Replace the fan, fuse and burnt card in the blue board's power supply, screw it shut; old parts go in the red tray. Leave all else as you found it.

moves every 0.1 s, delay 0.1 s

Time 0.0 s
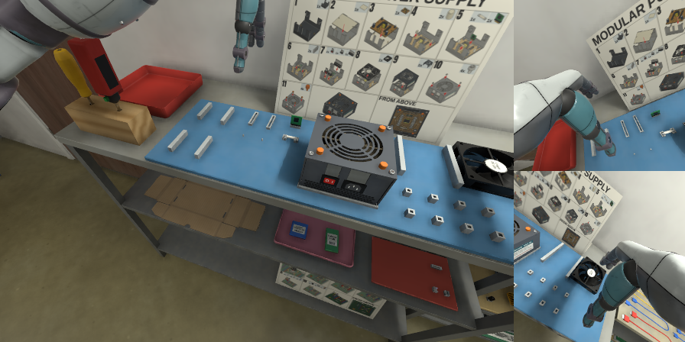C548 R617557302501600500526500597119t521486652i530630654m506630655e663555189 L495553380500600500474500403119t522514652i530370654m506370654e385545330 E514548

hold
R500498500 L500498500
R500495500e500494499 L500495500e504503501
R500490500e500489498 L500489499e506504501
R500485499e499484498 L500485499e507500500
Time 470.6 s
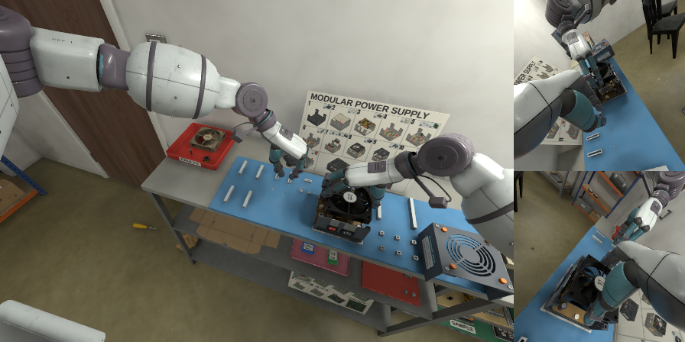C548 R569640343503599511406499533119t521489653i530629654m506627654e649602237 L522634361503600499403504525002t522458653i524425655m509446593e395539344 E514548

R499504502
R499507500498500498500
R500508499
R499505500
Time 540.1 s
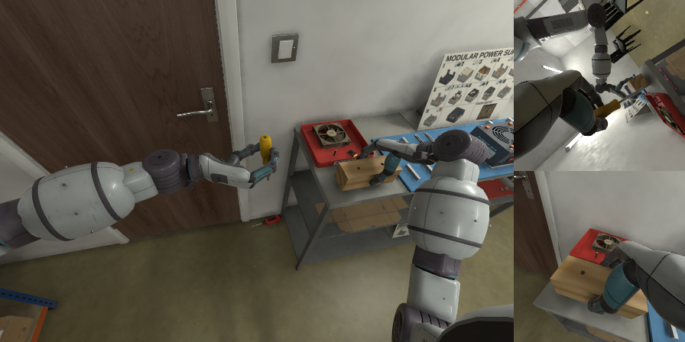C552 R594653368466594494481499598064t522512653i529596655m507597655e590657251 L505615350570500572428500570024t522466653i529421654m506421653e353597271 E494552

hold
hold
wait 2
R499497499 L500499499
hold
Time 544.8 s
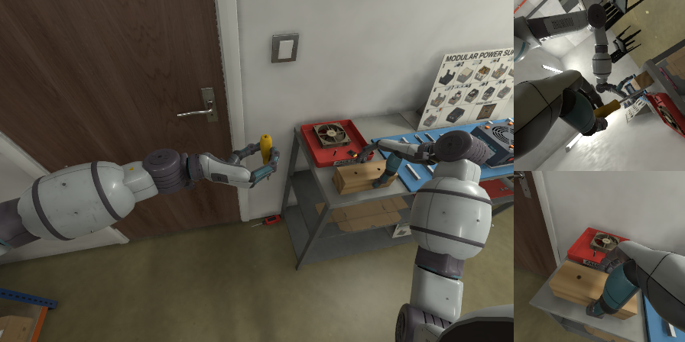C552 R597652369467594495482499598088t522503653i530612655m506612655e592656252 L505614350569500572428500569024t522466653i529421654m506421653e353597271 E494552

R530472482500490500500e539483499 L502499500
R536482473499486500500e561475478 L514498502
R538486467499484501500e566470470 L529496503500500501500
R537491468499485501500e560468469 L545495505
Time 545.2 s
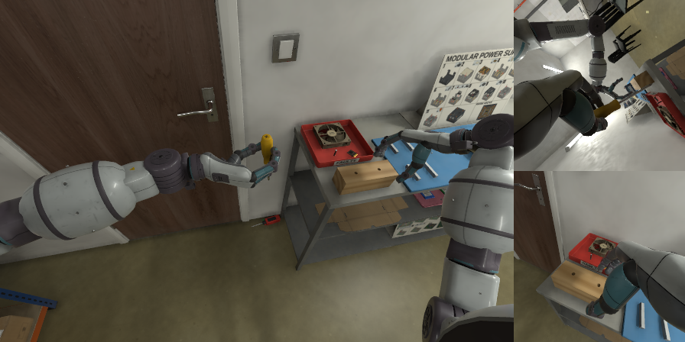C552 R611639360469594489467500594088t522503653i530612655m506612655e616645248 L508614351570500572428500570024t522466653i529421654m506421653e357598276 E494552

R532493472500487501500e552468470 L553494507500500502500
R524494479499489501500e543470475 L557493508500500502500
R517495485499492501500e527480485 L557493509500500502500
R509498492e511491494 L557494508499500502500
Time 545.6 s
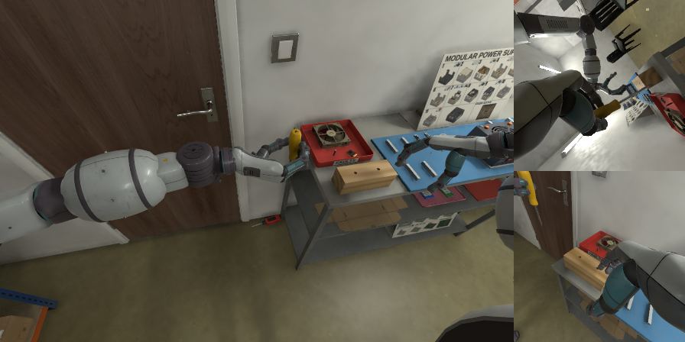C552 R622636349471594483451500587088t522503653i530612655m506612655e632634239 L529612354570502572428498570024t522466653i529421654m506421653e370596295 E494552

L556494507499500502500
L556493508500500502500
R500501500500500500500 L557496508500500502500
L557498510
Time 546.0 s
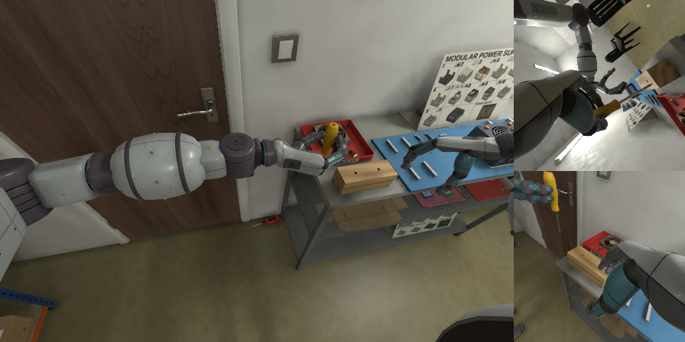C552 R623636348471594483449500586088t522503653i530612655m506612655e633634238 L553610357569503572428497570024t522466653i529421654m506421653e390592312 E494552

L556502511499500502500
L551506512
L544508511
L534508509
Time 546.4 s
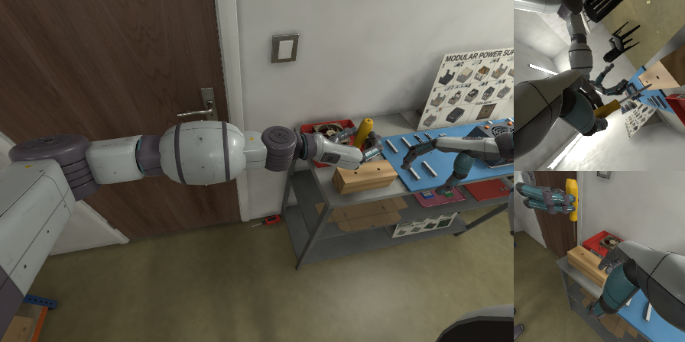C552 R623636348471594483449500586088t522503653i530612655m506612655e632634238 L575611361570505572428496570024t522466653i529421654m506421653e410591321 E494552

L524505507
L512502504
hold
L499500500
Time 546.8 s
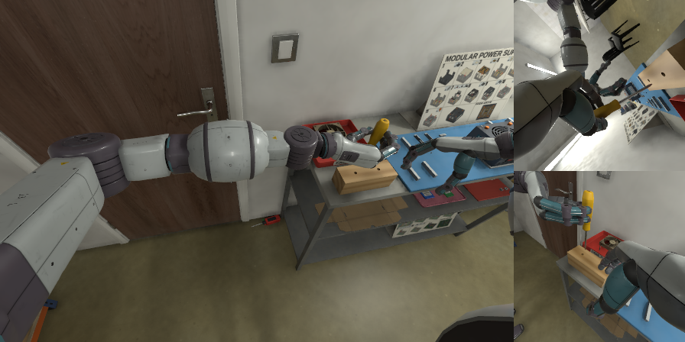C552 R623636348471594483449500586088t522503653i530612655m506612655e632634238 L583613364569505572428496570024t522466653i529421654m506421653e417592323 E494552

hold
hold
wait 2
L500500500
R501500500
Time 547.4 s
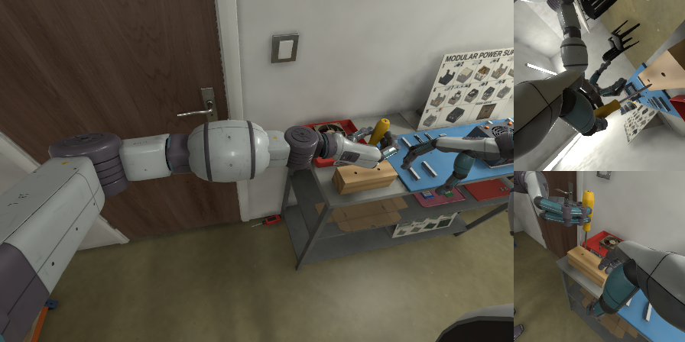C552 R623636348471594483449500586088t522503653i530612655m506612655e632634238 L583613364569505572428496570024t522466653i529421654m506421653e416592323 E494552

hold
hold
hold
L498506498499500501500
L496511495
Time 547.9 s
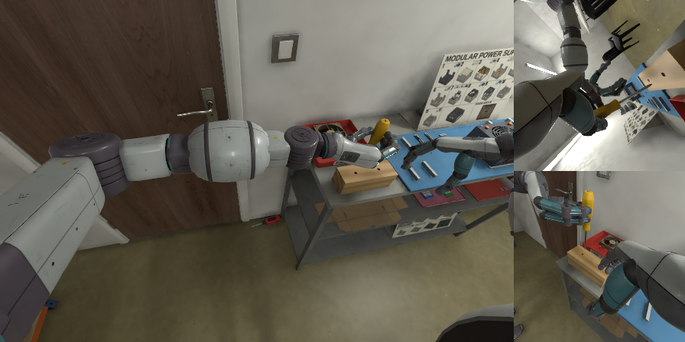C552 R624636348471594483449500586088t522503653i530612655m506612655e632633238 L583614363569506572428496570024t522466653i529421654m506421653e416592323 E494552

L496514496499499501500
L498512497
L500507499
hold
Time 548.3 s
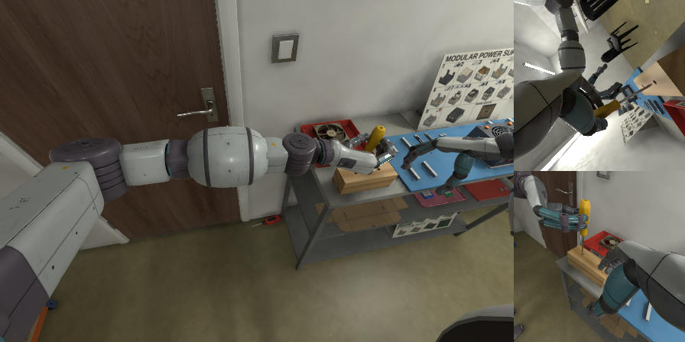C552 R624636348471594483449500586088t522503653i530612655m506612655e633633238 L582619362569507572428496569024t522466653i529421654m506421653e416595321 E494552

hold
hold
L500504500
L500508500
L500513500
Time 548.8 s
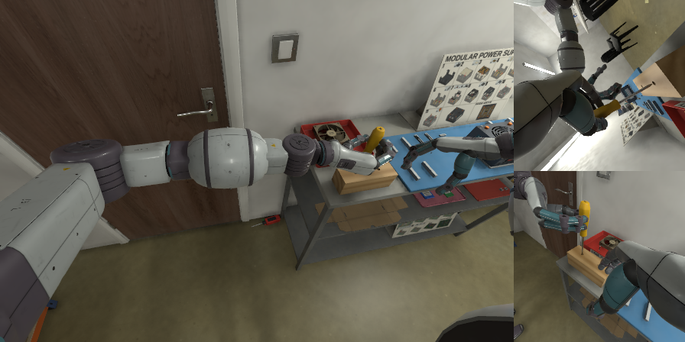C552 R624636348471594483449500586088t522503653i530612655m506612655e633634238 L582620362569507572428496569024t522466653i529421654m506421653e416597321 E494552

L500515500
L500519500
L500521500
L500521500
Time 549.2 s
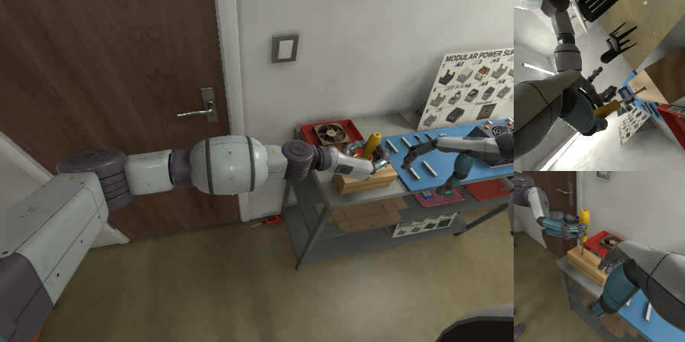C552 R624636348471594483449500586088t522503653i530612655m506612655e633634238 L582627362569507572428496569024t522466653i529421654m506421653e417603317 E494552

L500518500
L500511500
hold
hold
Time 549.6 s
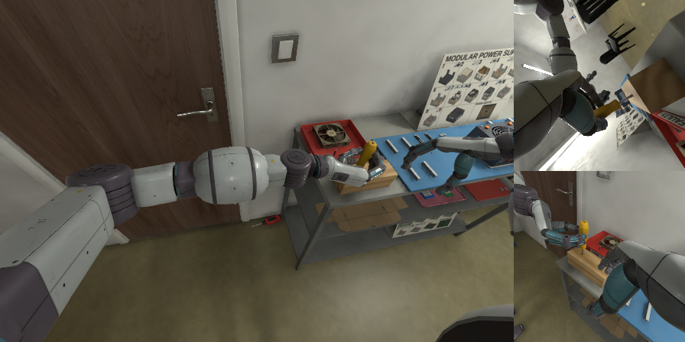C552 R624636348471594483449500586088t522503653i530612655m506612655e633633238 L582633362569507572428496569024t522466653i529421654m506421653e418608315 E494552

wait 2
L500502500
L500503500
L500505500
L500504500
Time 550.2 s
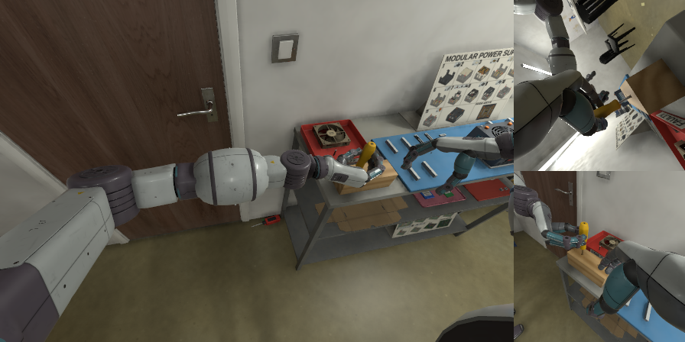C552 R624636348471594483449500586088t522503653i530612655m506612655e633634238 L582634362569507572428496569024t522466653i529421654m506421653e418609314 E494552

L500505500
L500505500
L500505500
L500505500
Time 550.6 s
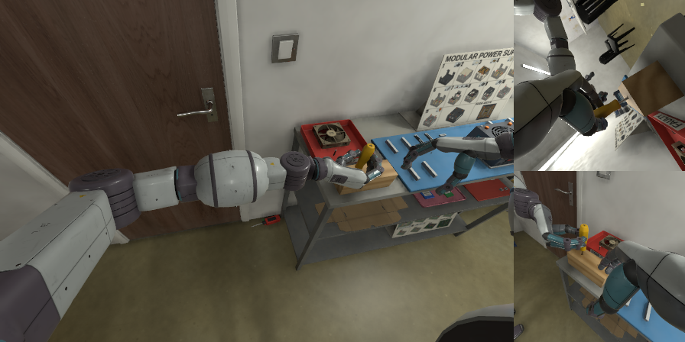C552 R624636348471594483449500586088t522503653i530612655m506612655e633634238 L582636362569507572428496569024t522466653i529421654m506421653e418611313 E494552

L500500500t501471490m500512495
hold
hold
hold
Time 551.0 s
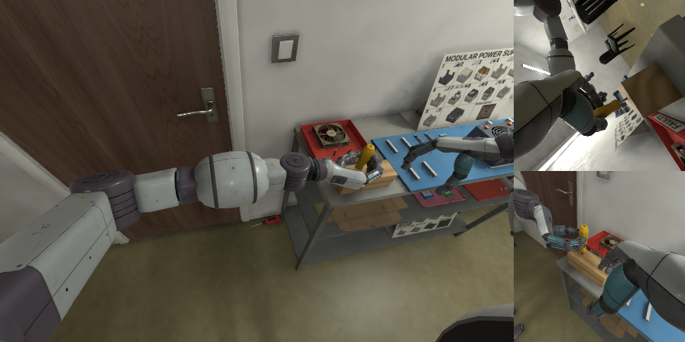C552 R624636348471594483449500586088t522503653i530612655m506612655e633634238 L582636362569507572428496569024t521466653i529421654m505421653e418611313 E494552

hold
hold
R494504488501501499500t500502500m500498500 Lt501478494i501511497m501509497
R488508476502501497500t500505500i500496500m500495500 L498499498t500492498i500504499m500503499
R482513462502502496500i500493500 L490497489t500501500i499500500m500499500
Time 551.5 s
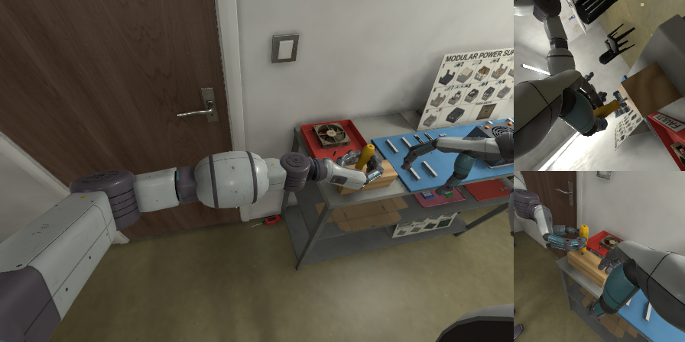C552 R622637345472594484450500586087t522504653i530612655m506611655e631636232 L582636362569507572428496569024t522466653i530421654m505421654e418610313 E494552

R478515456503502495500t500505500i500496500m500495500 L480494479t500496500i500499501m501499501
R476519454503502495500t500504500i500496500m500495500e474518448 L469491474499499499500t500492499i501502500m501501501
R475521457503502495500t500504500i500497500e471517450 L461491475497497498500t501489498i501504499m500503500
R475527463502502495500i500498500m500499500 L457496485494493495500t500501500i500501500m500501500
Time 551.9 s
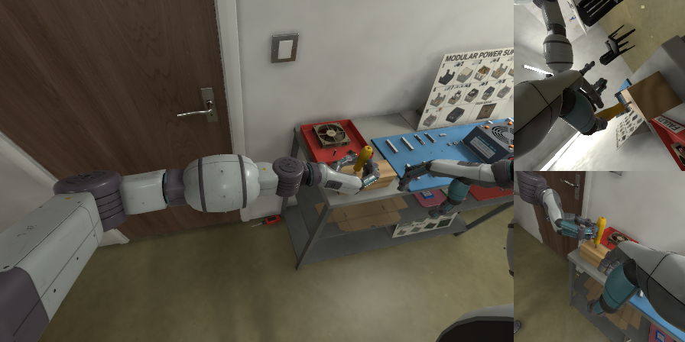C552 R615643331477597488452499588076t522509653i530606655m506605655e624641217 L575634356568508573427496569022t522463653i530420655m506420655e409609311 E494552

R476531469501502495500t499500500i500501500m500500499 L457499497492490493500
R485521482501501497500t500501500i500500499 L472501502494493494500t499505501
Rt500506500i500497500m500498500
R501501501t499500500i501500500m500500501 L501501502
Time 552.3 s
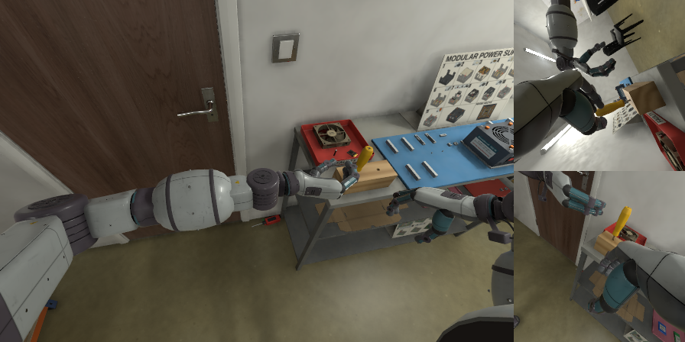C551 R606653318484598492454500589072t522512653i530604654m506603654e613646200 L559632353561510578421508561021t521463653i530421655m506421654e396616299 E494552

Rt499500500i500499500
Rt500498500m500501500
hold
hold
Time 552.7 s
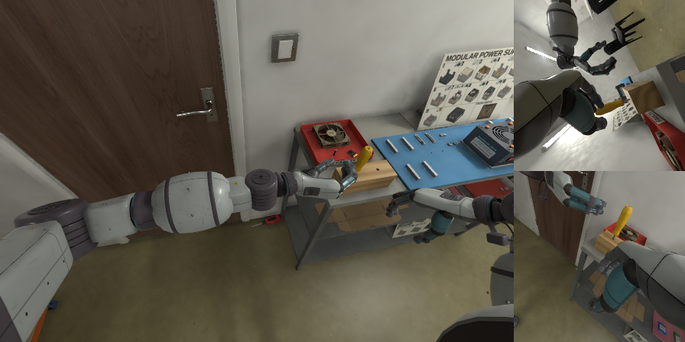C552 R606654318483598492454500589070t521513653i530603654m506603655e613645199 L559633353561510578421508561022t521463653i530421655m506421654e395617298 E494552

R495509497500501499500i500501500 L492500502498498498500
R490521494501501498500 L482501505496495496500
R482535490502502497500 L469502507493491494500
R476543487503502495500e464509470 L460501508491488492500
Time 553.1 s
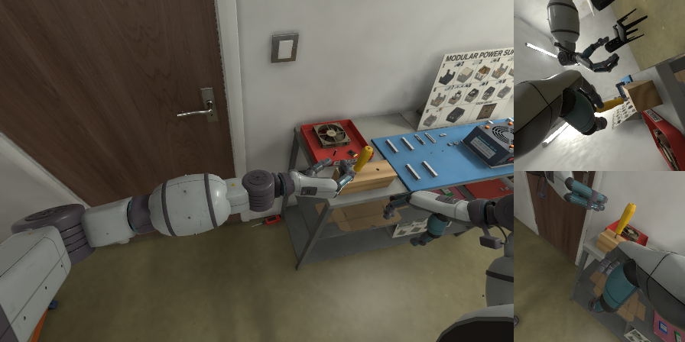C552 R603659316485599492455500589070t521513653i530603654m506604655e607647194 L554633354558511581419513557022t521463653i530421655m506421654e391622291 E494552

R473549485502503495500e459509467 L455501509490486491500
R473550485503503495500e458507467 L454502510490486490500
R474551485503503495500e458505468 L456503511490486490500
R474550485502503494500e474496466 L458504512489486490500
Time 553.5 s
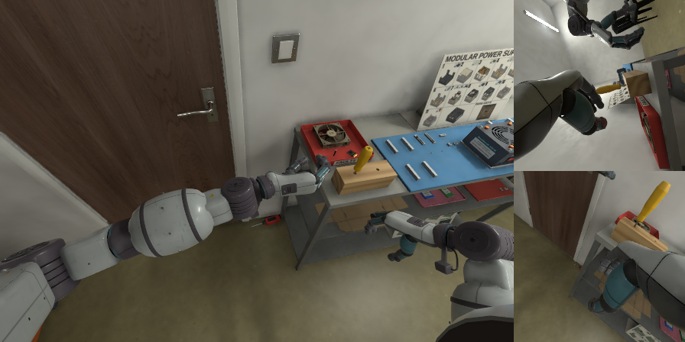C551 R593679311491600496459500591070t521513653i530603654m506604655e591650181 L536634358544518588413531538022t521463653i530421655m506421654e385632272 E494552

R475547487502503494500e483491469 L462505513490486491500
R477544487503503495500e496486472 L467509512490486491500
R481536489503502497500e498489478 L473514512490485490500
R487527491502501497500 L478517512489485490500
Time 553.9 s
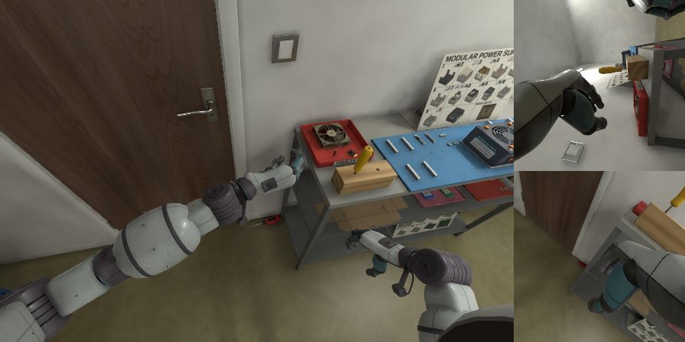C552 R583699306498600499463501593070t521513653i530603654m506604655e587646170 L520637364530527591413546515022t521463653i530421655m506421654e386641256 E494552

R493515496 L484519513489485491500
R496506499 L489522514490486491500
L493527514490486491500
L494527514489485490500
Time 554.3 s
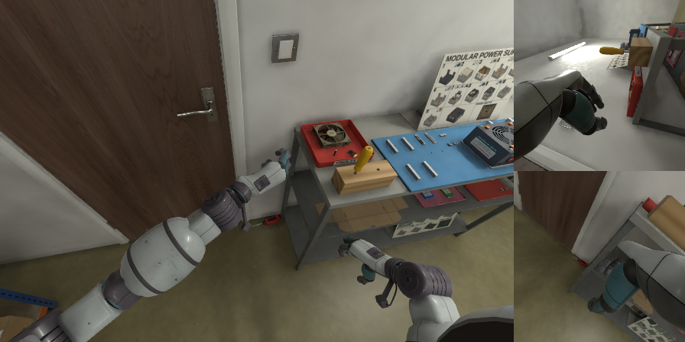C552 R581704304500600500463500593070t521513653i530603654m506604655e585646168 L513645369517538591419558491022t521463653i530421655m506421654e398652243 E494552

L494526514489485490500
L494527514489486491500
L494527515489486491500
L495526515489486491500
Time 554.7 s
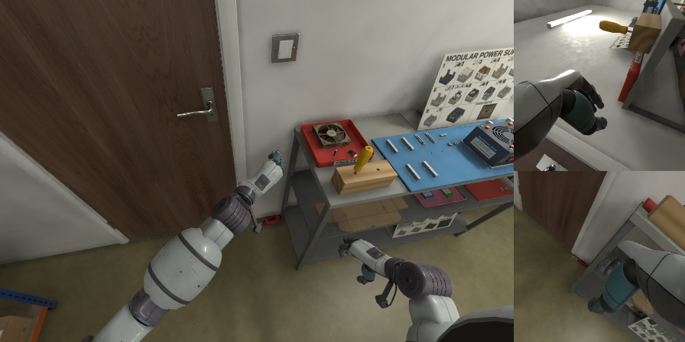C551 R580704304500600500463500593070t521513653i530603654m506604655e585646168 L510657375506551586431564467022t521463653i530421655m506421654e416660234 E494552

L495527515489486491500
L495526515489486491500
L494526514489486491500
L494526515489485491500
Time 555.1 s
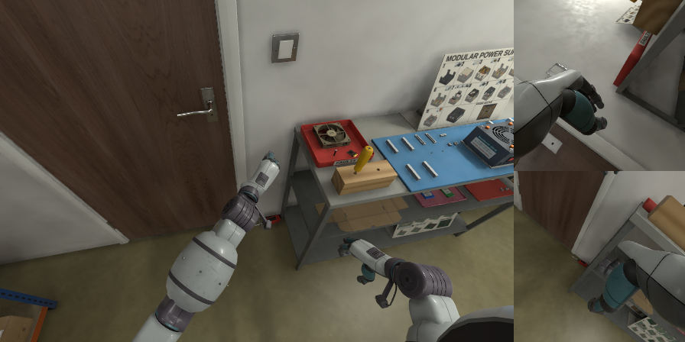C552 R580704304500600500463500593070t521513653i530603654m506604655e585646168 L507668381498564577448565445022t521463653i530421655m506421654e435664230 E494552

L494527515489485491500e548502498
L495526515489486491500e540499504
L494525516489487491500e526498512
L494525516489486491500e515497519
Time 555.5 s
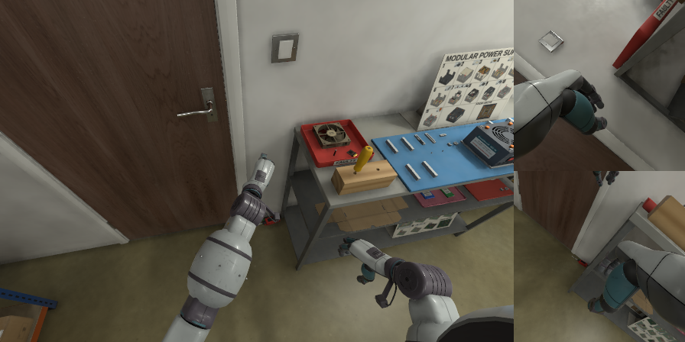C552 R580704305500600500463500593070t521513653i530603654m506604655e585646169 L504679387493575565469560427022t521463653i530421655m506421654e450665231 E494552

L493526516489486491500e506497524
L493525516489486491500e501495527
L493526515488487491500e497494529
L493524516489487491500e494493532
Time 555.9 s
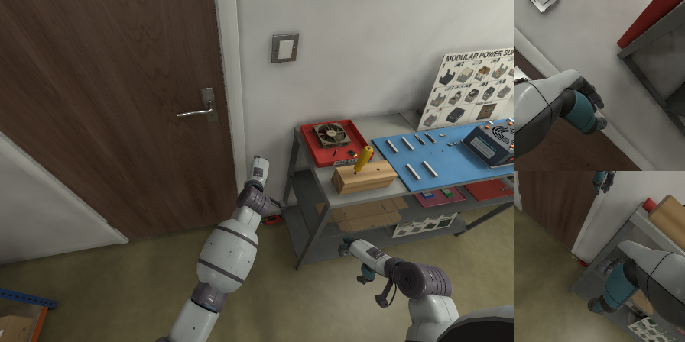C552 R581704305500600500463500593070t521513653i530603654m506604655e585646169 L501691393492586551491550414022t521463653i530421655m506421654e451663241 E494552

L492526516489487491500e492492534
L492526516489487491500e491490535
L492523515489487492500e492489534
L493522513490488492500e494489531
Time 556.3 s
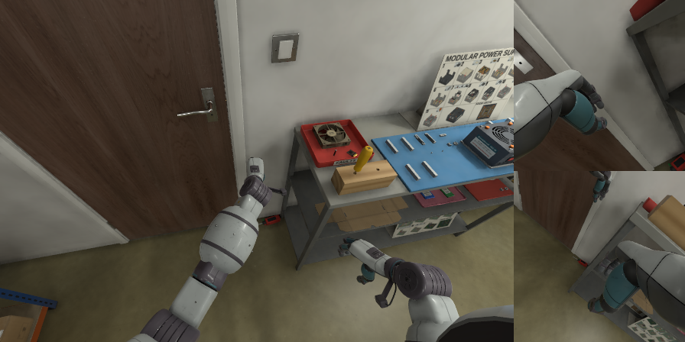C552 R580704305500600500463500593070t521513653i530603654m506604655e585646169 L498702399496593536514536408022t521463653i530421655m506421654e448659255 E494552

L494518510492491494500e496491524
L496512508494494496500e497493518
L498506505497496497500e499496511
hold
